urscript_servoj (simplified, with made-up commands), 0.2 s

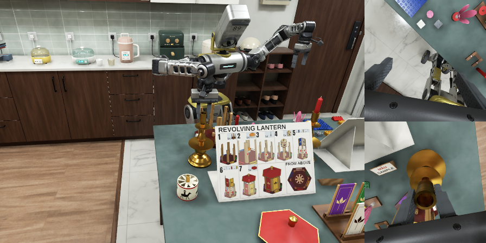R joints 114 59 -103 83 102 -98 -134, 478 -371 248, 1 2 -100, -39 -92 -2, 32. L joints 8 122 18 108 -50 102 -140, 303 365 373, 0 0 -100, 25 -97 0, 110. Torso joints 389. Base. Camera 1336 -893 746, -79 39 -47, 42 90 3
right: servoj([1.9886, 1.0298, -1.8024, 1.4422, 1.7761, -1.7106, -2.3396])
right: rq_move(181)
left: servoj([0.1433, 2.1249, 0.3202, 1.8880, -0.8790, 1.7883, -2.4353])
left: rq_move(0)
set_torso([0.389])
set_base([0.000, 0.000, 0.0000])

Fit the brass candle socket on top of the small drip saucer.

right: servoj([1.9808, 1.0299, -1.7992, 1.4468, 1.7683, -1.7093, -1.8029])
right: rq_move(255)
left: servoj([0.1409, 2.1270, 0.3217, 1.8863, -0.8778, 1.7880, -2.4358])
set_base([0.000, 0.000, -0.0003])
